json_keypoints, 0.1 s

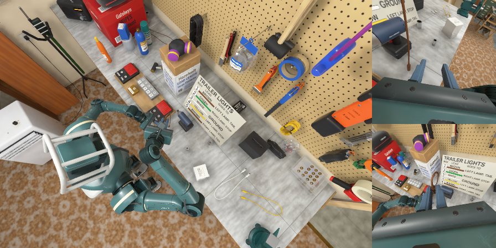R 397 -86 494, 67 48 -56, 56 -83 -3, 10. L 383 18 132, 26 -81 -53, -94 -33 4, 40. Base. Camera 280 -355 1274, 22 24 -95, 74 -67 0
{"right": {"points": [316.0, -143.8, 561.7, 388.2, -73.7, 494.6, 405.3, -98.7, 493.7]}, "left": {"points": [351.8, 114.5, 195.0, 355.0, 7.4, 133.2, 411.8, 27.6, 130.5]}, "base": [0.0, 0.0, 0.000]}

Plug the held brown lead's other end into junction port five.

{"right": {"points": [320.3, -144.1, 539.3, 397.3, -77.4, 475.0, 408.6, -93.9, 474.6]}, "left": {"points": [344.5, 115.9, 179.5, 351.1, 10.5, 114.9, 407.7, 31.2, 115.0]}}
